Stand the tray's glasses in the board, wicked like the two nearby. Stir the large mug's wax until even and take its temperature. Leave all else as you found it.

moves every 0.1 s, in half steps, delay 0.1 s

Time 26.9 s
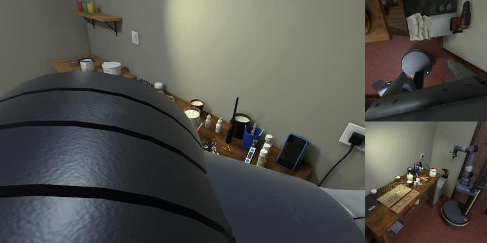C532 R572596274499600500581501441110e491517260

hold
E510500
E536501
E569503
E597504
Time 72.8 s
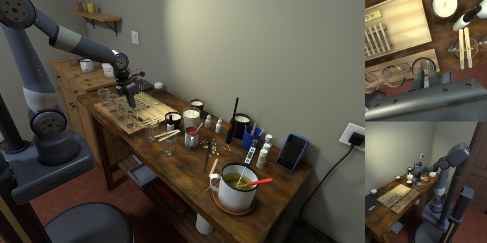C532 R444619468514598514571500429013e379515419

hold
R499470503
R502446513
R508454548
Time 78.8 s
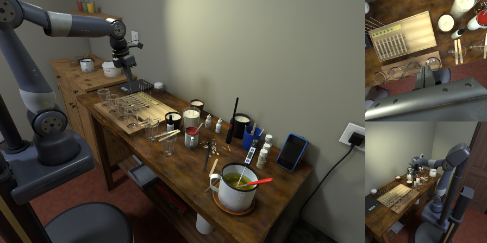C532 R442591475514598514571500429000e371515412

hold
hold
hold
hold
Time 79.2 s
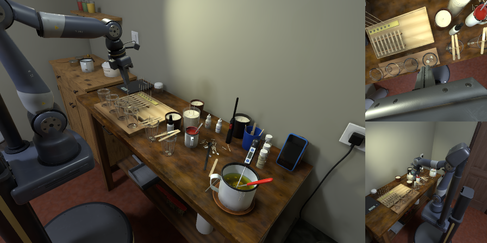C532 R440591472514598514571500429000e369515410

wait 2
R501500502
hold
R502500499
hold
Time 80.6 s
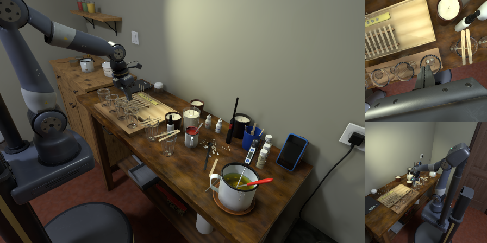C532 R441614472514598513571500429000e375515416

R502524499
R501512497
R499506498500500500512
R500506500
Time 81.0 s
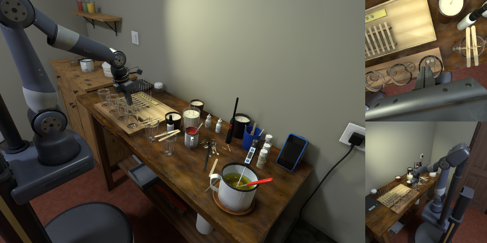C532 R441618472514598514571500429000e378515418

hold
hold
hold
hold
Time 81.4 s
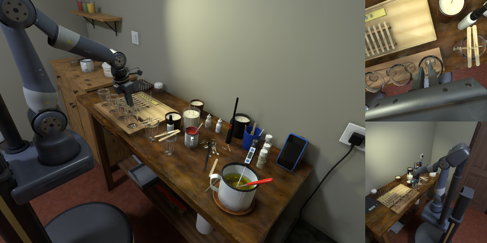C532 R441619472514598513571500429013e379515419

hold
hold
R501470502
R501444512
R505452547
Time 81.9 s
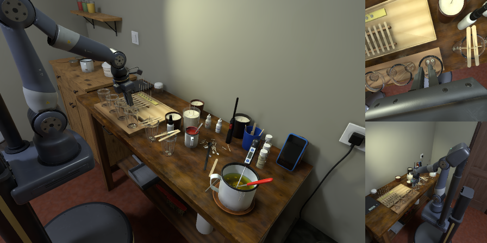C532 R441617473514598513571500429013e378515418

R512476586
R516492607
R516498607
R516500607
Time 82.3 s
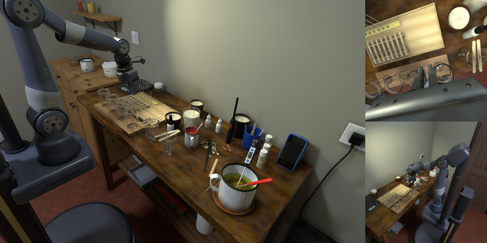C532 R443610488514598513571499429013e383515424

R515500608503500501500
R516500610
R515500608
R515500608
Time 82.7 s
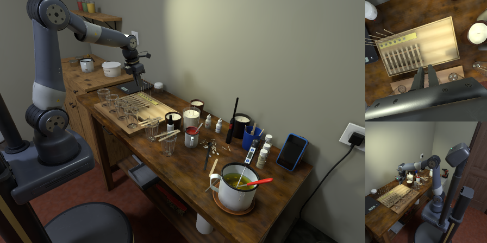C532 R446610512514598513570500429013e393519440

R515500605
R521504604
R527508595
R530512574
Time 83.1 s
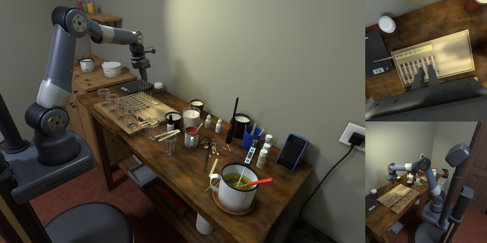C532 R449611536514598513571500429013e401528457

R531512549
R519506521
R508502504
hold
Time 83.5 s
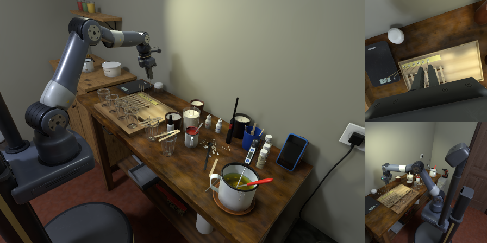C532 R455614548513598513571500429013e406537468

hold
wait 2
R499496496
hold
hold
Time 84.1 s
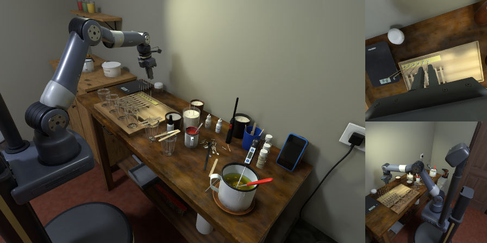C532 R455614548514598514571500429013e406537467

hold
R498516497
R498532497
R499532498
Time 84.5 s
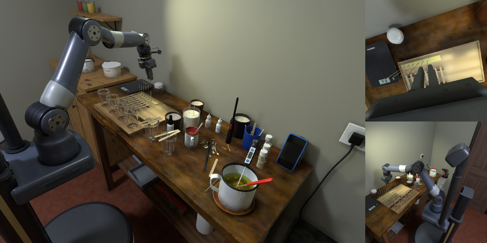C532 R455616547514598514571500429013e406537468

R501520497
R501510497
R501504497
hold
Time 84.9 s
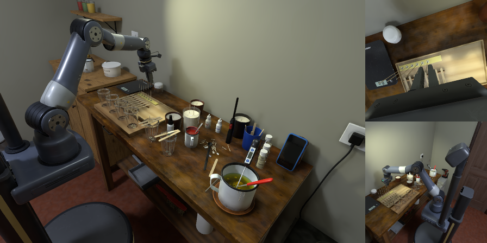C532 R455620547514598514571500429013e407538469

hold
R499498498500500500488
hold
hold
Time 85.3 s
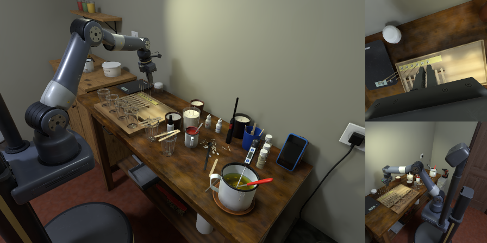C532 R455621548514598514571500429003e407538469

hold
hold
hold
R498472494
R494446484
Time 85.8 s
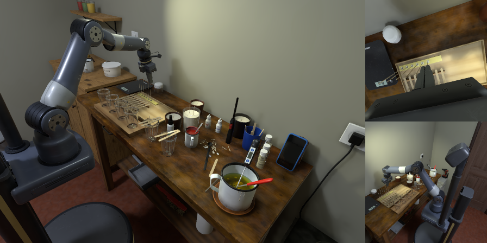C532 R455620548514598513571500429000e407538469

R484436458
R475442430
R469448415
R467458411
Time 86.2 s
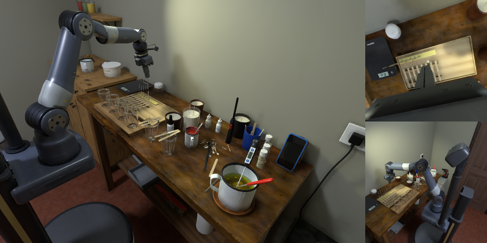C532 R451607537514598514571500429000e402530460

R464460411
R465460408
R465460408
R465462408
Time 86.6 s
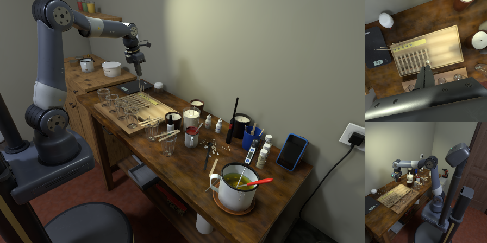C532 R444599518514598514571500429000e393520442

R462466407
R458472408
R454482410
R453492416
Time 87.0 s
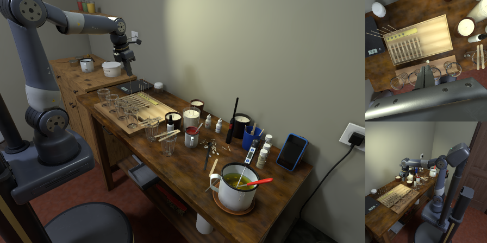C532 R435592498514598514571500429000e382515424

R461498430
R471500450
R485500474
hold
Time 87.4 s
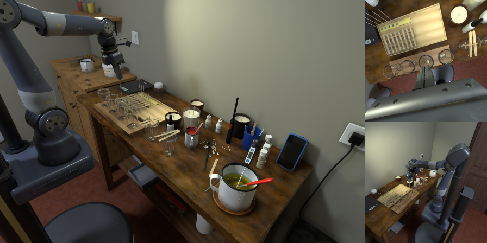C532 R428592485514598514571500429000e372515410

hold
hold
hold
hold
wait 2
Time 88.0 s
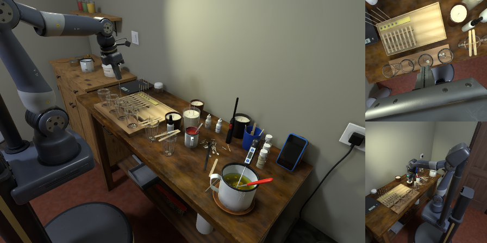C532 R427592485514598514571500429000e371515410

R503500501
hold
R500500500
hold
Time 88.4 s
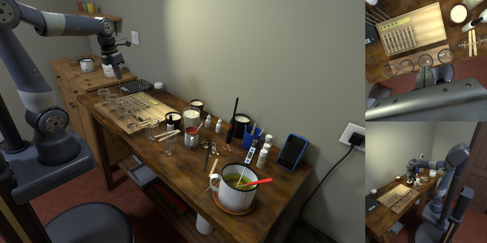C532 R428592485514598514571500429000e371515410

R502514499
R503540501
R504568502
R503590501
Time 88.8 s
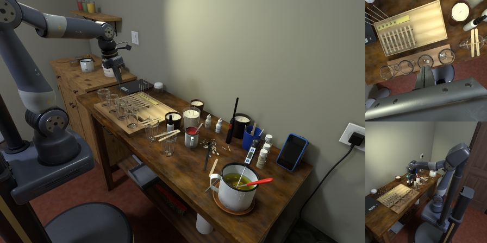C532 R428597485514598514571500429000e372515411

R503592501
R502576499
R502554499
R501534497
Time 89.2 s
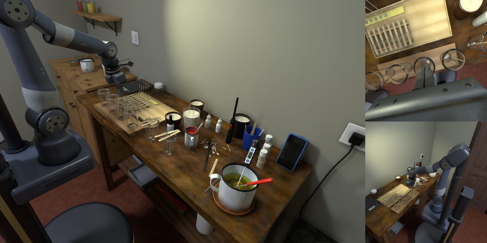C532 R428615485514598513571500429000e377515417

R500518500
R500508500
R500506500500500500512
hold
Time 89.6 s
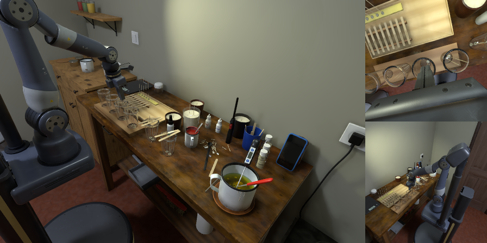C532 R428619485514598514570500429000e379515420

hold
hold
hold
hold
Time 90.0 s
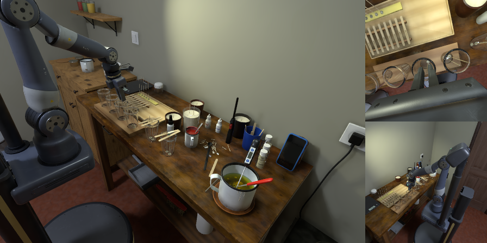C532 R428619486514598513570500429013e379515420

hold
hold
R502472499
R503450508
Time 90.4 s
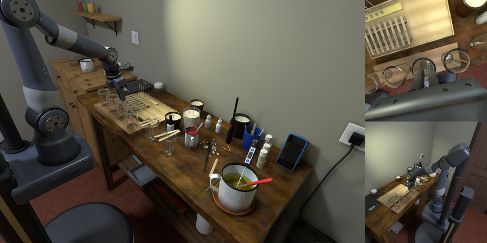C532 R428619486514598513570500429013e379515420

R511454538
R523472574
R529488594
R528496596
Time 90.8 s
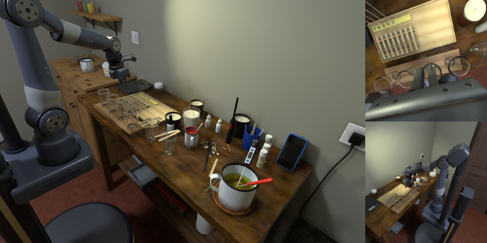C532 R431610496514598513570500429013e380515423

R528500599
R528500596
R528500596
R527498595
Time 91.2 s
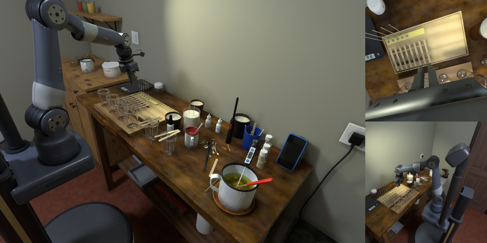C532 R436611516514598513570500429013e390519440

R527498595
R529500594
R535504592
R537508584
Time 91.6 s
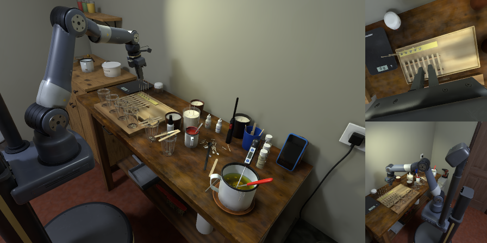C532 R443611539514598513570500429013e398527457

R536512565
R531512542
R519506518
hold
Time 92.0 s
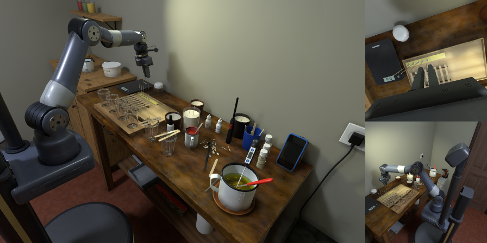C532 R450614552513598513570500429013e404537470

R501498497
hold
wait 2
R499496496
hold
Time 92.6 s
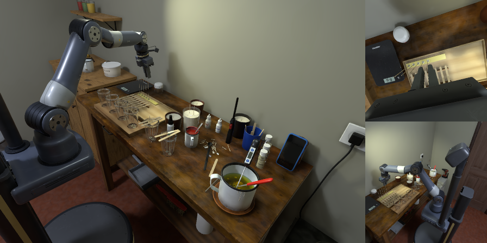C532 R451614552514598513571500429013e405538470

R499496496
hold
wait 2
R499516498
R499532498
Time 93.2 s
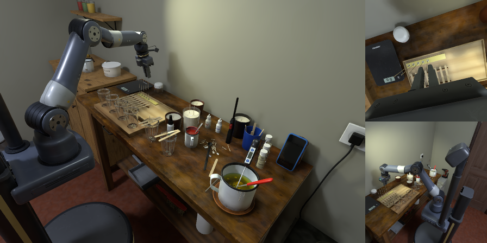C532 R451614552514598513571500429013e405538470

R498532497
R499520496
R499510496
R501504497
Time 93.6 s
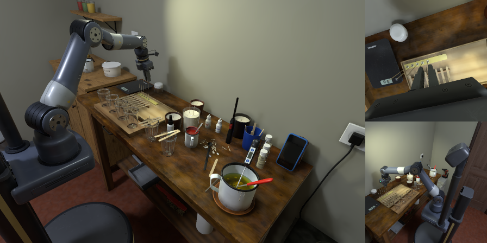C532 R450620552514598513571500429013e405539471

hold
R499500498500500500488
hold
hold
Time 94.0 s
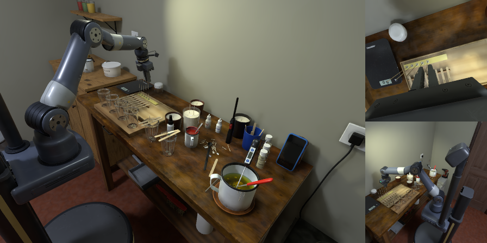C532 R450621552514598513571500429008e405539471

hold
hold
hold
R498470494
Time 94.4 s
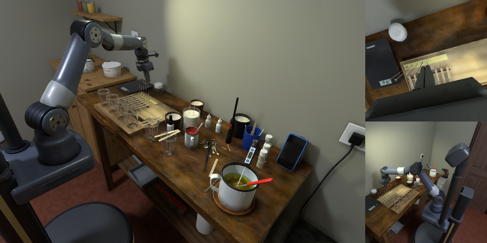C532 R450621552514598513571500429000e405539471

R496444486
R487434458
R475442430
R468450413
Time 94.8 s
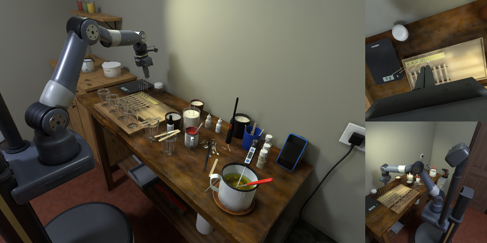C532 R449612548514598513571500429000e403535467

R468456409
R468460409
R465460408
R465460408
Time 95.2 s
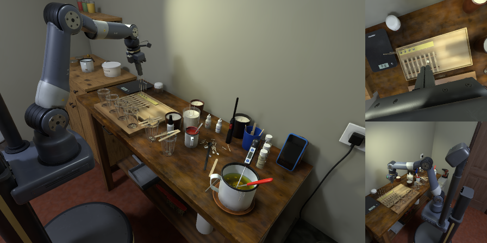C532 R442602530514598514571500429000e395523449

R465462408
R464466406
R461472406
R457482411
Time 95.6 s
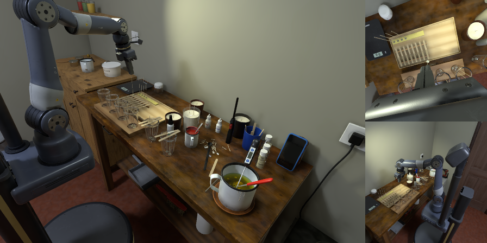C532 R435594510514598514571500429000e385516430

R454490413
R459496429
R471500450
R485502474
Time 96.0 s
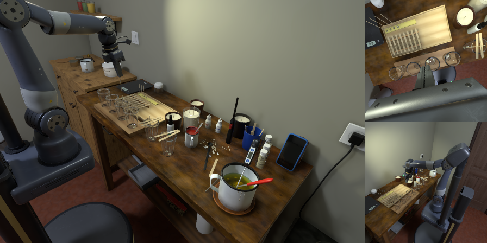C532 R425591492514598514571500429000e374515413

hold
hold
hold
hold
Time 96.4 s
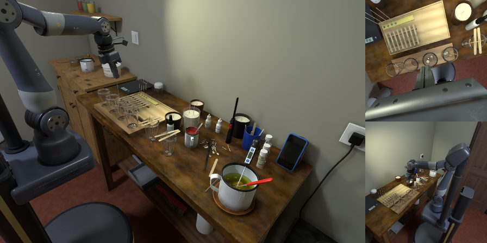C532 R423592489514598514571500429000e372515410

hold
R503500501
hold
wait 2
R502526499
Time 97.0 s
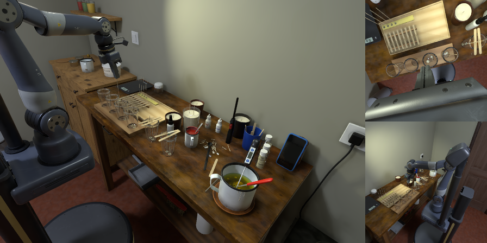C532 R424592489514598513571500429000e372515410

R503558501
R504582502
R503592501
R502584499
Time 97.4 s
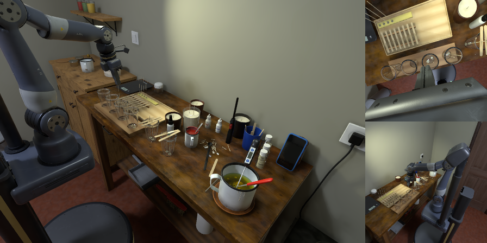C532 R424602489514598513570500429000e374515414

R500566500
R500544500
R500526500
R501512497
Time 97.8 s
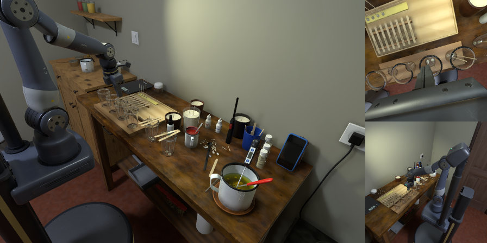C532 R424616489514598513571500429000e378515420

R501506497500500500512
hold
hold
R500500500
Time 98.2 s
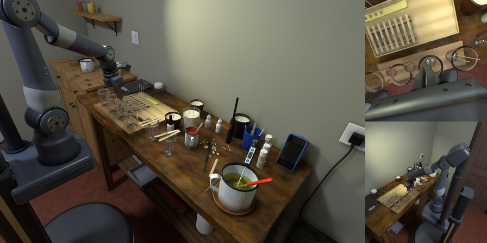C532 R424619489514598513571500429011e379515421

hold
hold
hold
hold
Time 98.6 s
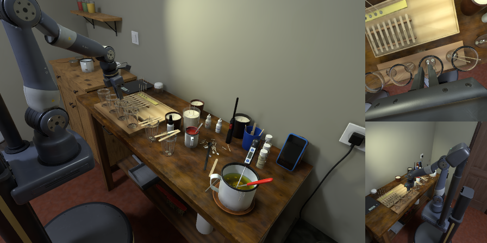C532 R424619489514598513571500429013e379515421

hold
R501472502
R504448509
R511454538
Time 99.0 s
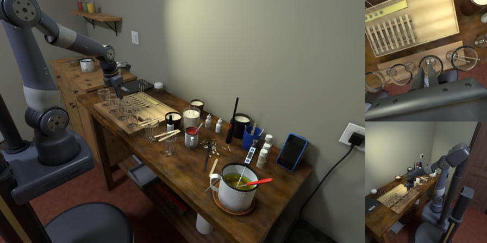C532 R424617490514598513570500429013e378515420

R522472572
R527490595
R528496599
R528500596
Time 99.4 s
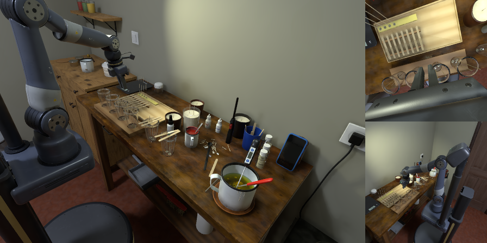C532 R428610503514598513570500429013e383516429

R528500596
R528500596
R528498596
R528498596
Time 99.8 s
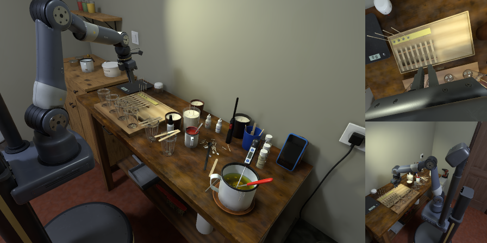C532 R433611522514598513570499429013e391521446

R528500596
R532504594
R536508586
R536512565
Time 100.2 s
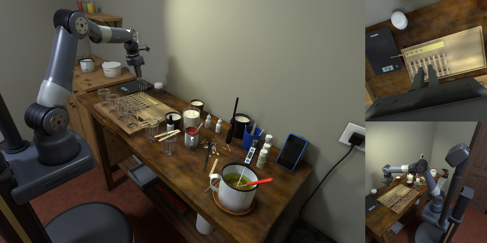C532 R440611546514598513570499429013e398531464

R532512541
R518506517
R507500503
hold
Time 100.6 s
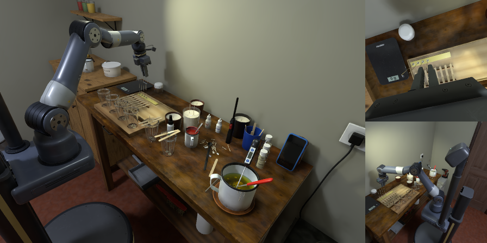C532 R446614557513598513570499429013e403540473

hold
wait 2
R498496497
hold
hold
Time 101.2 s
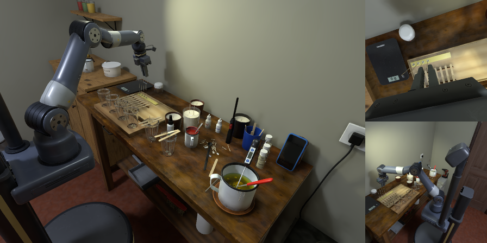C532 R446614557514598513571500429013e403540473

R499498496
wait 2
R499516496
R499532496
R499532498
